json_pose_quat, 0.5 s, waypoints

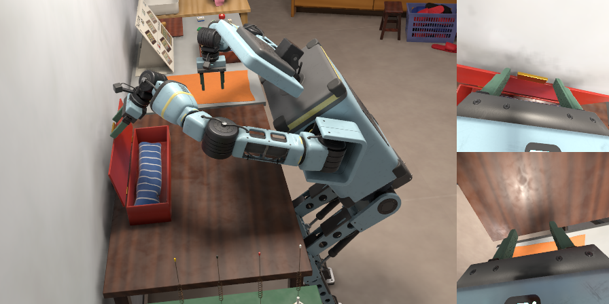R 399 -331 163, 0 0 -100, 100 -1 0, 66. L 741 26 239, 70 1 -71, 1 -100 0, 88. Base. Camera 448 1494 1154, -4 -81 -59, -99 9 -5
{"right": {"position": [0.399, -0.331, 0.163], "rotation": [0.000, 0.709, 0.705, 0.002], "gripper": 0.066}, "left": {"position": [0.741, 0.026, 0.239], "rotation": [0.003, -0.925, -0.006, -0.379], "gripper": 0.088}, "base": [0.000, 0.000, 0.000]}

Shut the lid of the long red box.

{"right": {"position": [0.399, -0.330, 0.163], "rotation": [0.000, 0.709, 0.706, 0.002]}, "left": {"position": [0.743, 0.025, 0.236], "rotation": [0.001, -0.925, -0.001, -0.380], "gripper": 0.056}, "base": [0.001, 0.000, 0.000]}
